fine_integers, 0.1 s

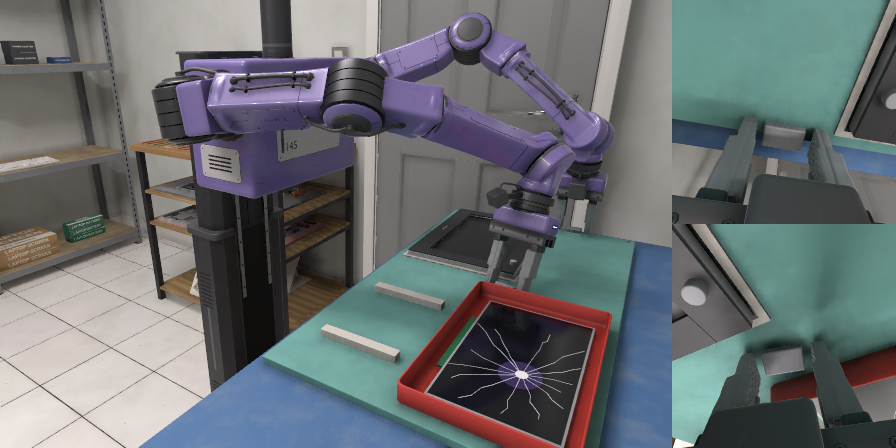R 550 4 31, -7 -32 -94, 98 -22 0, 46. L 583 375 27, 0 10 -99, -100 -4 0, 46. Base. Camera 738 -745 400, -55 76 -35, 81 59 -1
54983,431,3117,22650,18157,-3830,4593,58314,37496,2747,-22152,21208,1147,4596,0,0,0

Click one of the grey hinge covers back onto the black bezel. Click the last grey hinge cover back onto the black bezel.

55009,453,3110,22691,18112,-3840,4593,58340,37494,2724,-22103,21259,1145,4596,-3,-2,1
